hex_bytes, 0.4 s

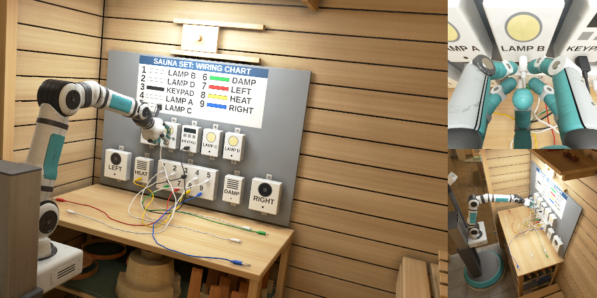R -229 320 1876, 31 55 77, 38 67 -63, 25, tips 0 -24 147, 24 -8 147, 10 14 146, 13 -17 93, -15 -5 147. Base. Camera 609, 2 17 98, 99 -11 0

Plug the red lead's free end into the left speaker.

5D17DB53881A6C25D9D66800800800800800800800800800800800800800800800800800800
